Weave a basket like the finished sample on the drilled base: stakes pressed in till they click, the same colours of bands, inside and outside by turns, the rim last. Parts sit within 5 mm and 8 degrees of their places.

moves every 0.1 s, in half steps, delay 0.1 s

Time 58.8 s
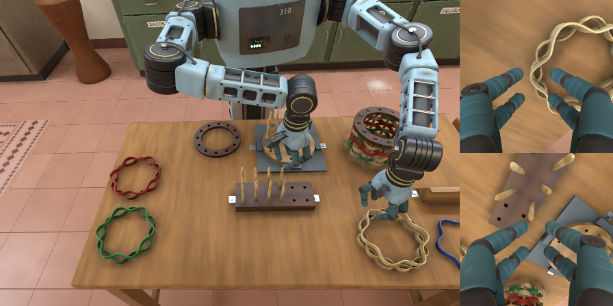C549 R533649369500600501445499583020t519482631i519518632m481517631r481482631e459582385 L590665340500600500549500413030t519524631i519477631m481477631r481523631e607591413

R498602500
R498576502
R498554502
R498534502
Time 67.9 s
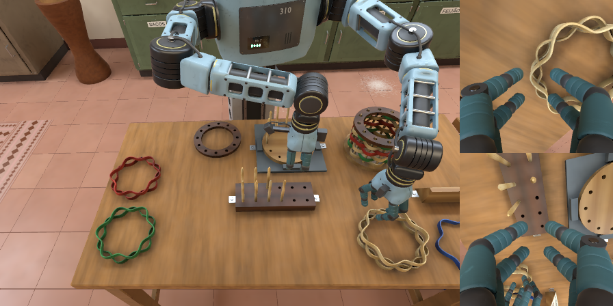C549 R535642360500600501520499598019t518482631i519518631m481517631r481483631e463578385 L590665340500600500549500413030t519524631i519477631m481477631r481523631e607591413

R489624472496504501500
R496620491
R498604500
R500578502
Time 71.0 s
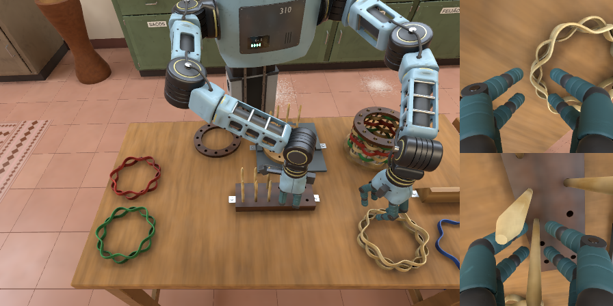C549 R533671352500600500523500597019t518482631i519518631m481517631r481483631e468591385 L590665340500600500549500413030t519524631i519477631m481477631r481523631e606591413

R500492502
R502494502
R500500502
R500504502
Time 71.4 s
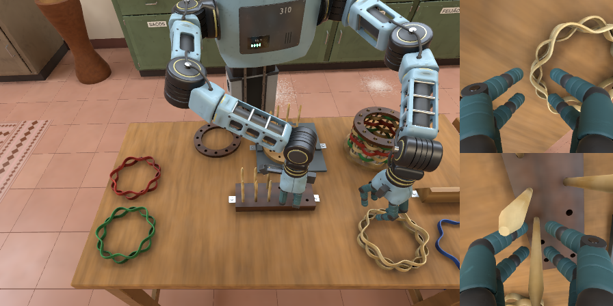C549 R533670352500600500523500597019t518482631i519518631m481517631r481483631e468591385 L590665340500600500549500413030t519524631i519477631m481477631r481523631e606591413

R498506502
hold
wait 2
Rt500505500i500495500m500495500r500505500
R500500502
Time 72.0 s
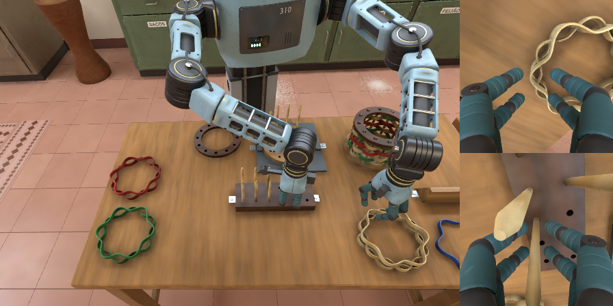C549 R533671352500600500523500597019t518482631i519518631m481517631r481483631e468591385 L590665340500600500549500413030t519524631i519477631m481477631r481523631e606591413

Rt500505500i500495500m500495500r500505500
Rt500505500i500495500m500495500r500505500
Rt500505500i500495500m500495500r500505500
Rt500505500i500495500m500495500r500505500
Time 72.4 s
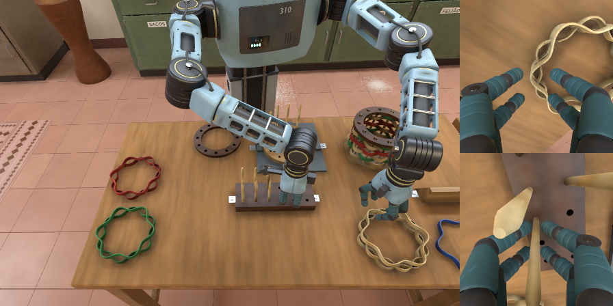C549 R533671352500600500523500597008t518488631i519513631m481512631r481488631e468591385 L590665340500600500549500413030t519524631i519477631m481477631r481523631e606591413

Rt500500499i500497500m500495500r500505500
Rt500502499i500498499m500499499r500501499
Rt500506498i500493497m500495498r500505498
Rt500510497i500488495m500491495r500509495
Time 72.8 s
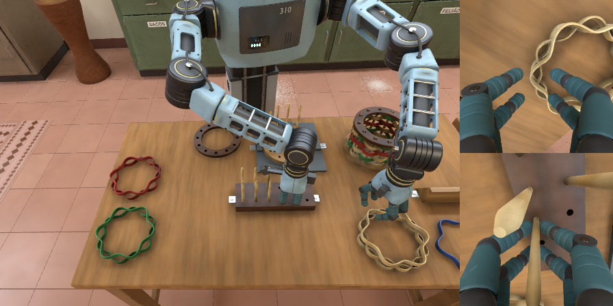C549 R533671352500600500523500597004t518490632i519510631m481507631r481493631e468591385 L590665340500600500549500413030t519524631i519477631m481477631r481523631e606591413

Rt500511495i500486493m500488494r500512494
hold
R498488502
R498468502t500509496
R498436502
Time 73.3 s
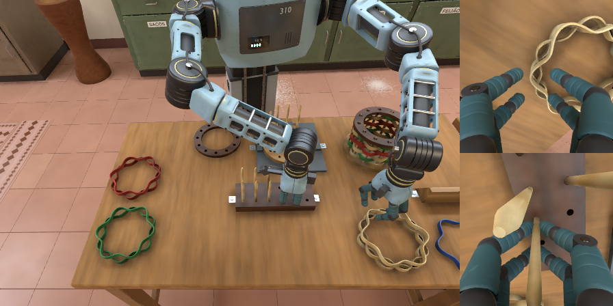C549 R533670352500600500523500597002t518491631i519510631m481506630r481494630e468591385 L590665340500600500549500413030t519524631i519477631m481477631r481523631e606591413

R498406502
R499384506
R502368510
R510376531500498500500
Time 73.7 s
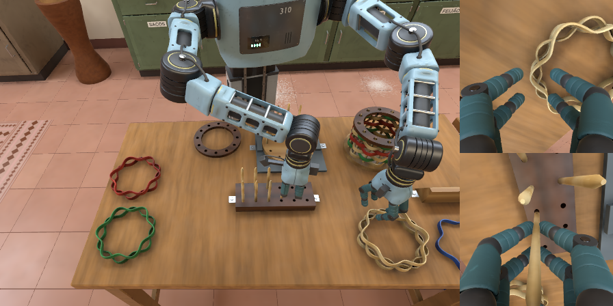C549 R533658352500600499523500597002t518491631i519510631m481506630r481494630e466585385 L590665340500600500549500413030t519524631i519477631m481477631r481523631e606591413

R524398563502494500500
R538430595502490502500
R549460619502488502500
R553482630500488502500
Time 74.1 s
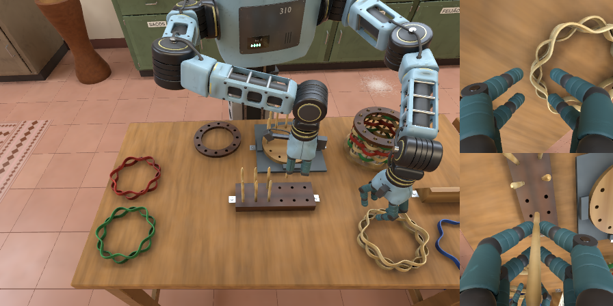C549 R536642359501600499521500598002t518491631i519510631m481506630r481494630e464577385 L590665340500600500549500413030t519524631i519477631m481477631r481523631e606591413

R554494636502488500500
R555498638502488500500
R555498638502488500500
R555500640502488500500
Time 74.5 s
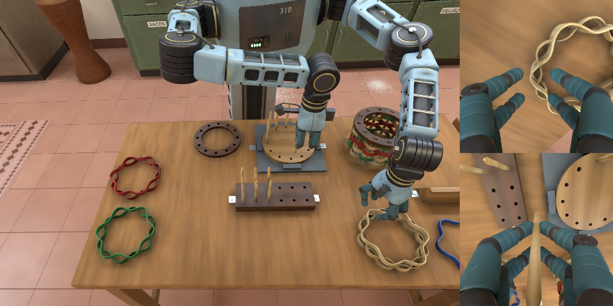C549 R546639382500600499513501599002t518491631i519510631m481506630r481494630e471574386 L590665340500600500549500413030t519524631i519477631m481477631r481523631e606591413

R555500640502488500500e572488515
R555500640502488500500e577490518
R555502638502488500500
R551518629500488500500
